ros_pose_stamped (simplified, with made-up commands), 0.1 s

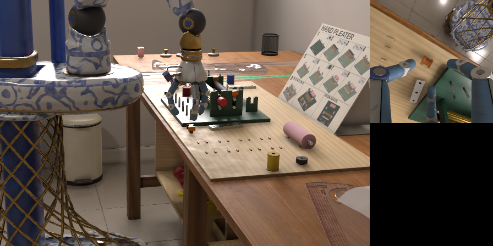R 375 -239 868, 0 0 -100, -23 97 0, 65, tips 0 -41 146, 35 20 146, -35 20 147. Base. Camera 325 -1908 1338, 2 96 -29, 100 -2 2
pose: {position: {x: 0.3752, y: -0.2389, z: 0.8675}, orientation: {x: 0.116, y: -0.993, z: 0.002, w: 0.000}}
gripper: {position: 0.0651}
thumb: {thumb_x: 0.0000, thumb_y: -0.0406, thumb_z: 0.1462}
index: {index_x: 0.0351, index_y: 0.0204, index_z: 0.1465}
middle: {middle_x: -0.0351, middle_y: 0.0202, middle_z: 0.1466}
base: {forward: 0.0000, left: 0.0000, turn_left: 0.000}

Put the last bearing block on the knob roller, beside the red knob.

pose: {position: {x: 0.3749, y: -0.2368, z: 0.8631}, orientation: {x: 0.117, y: -0.993, z: 0.002, w: 0.000}}
gripper: {position: 0.0655}
thumb: {thumb_x: 0.0000, thumb_y: -0.0409, thumb_z: 0.1462}
index: {index_x: 0.0352, index_y: 0.0206, index_z: 0.1465}
middle: {middle_x: -0.0352, middle_y: 0.0204, middle_z: 0.1465}
